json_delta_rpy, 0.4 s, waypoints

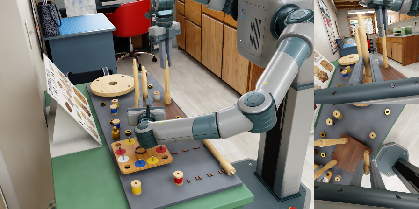R 496 -40 223, 0 0 -100, -93 -36 0, 19. L 630 94 159, -26 -97 0, -97 26 0, 19. Base. Camera 917 1204 749, -25 -84 -48, -95 31 -5

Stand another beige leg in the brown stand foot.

{"right": {"position": {"x": -0.4, "y": -0.2, "z": 0.2}, "rotation": {"roll": 0.0, "pitch": 0.1, "yaw": 0.0}, "grip": 0.24}, "left": {"position": {"x": -0.2, "y": 0.0, "z": 0.3}, "rotation": {"roll": -0.1, "pitch": -0.1, "yaw": 0.0}, "grip": 0.00}, "base": {"forward": 0.0, "left": 0.1, "turn_left": 0.0}}
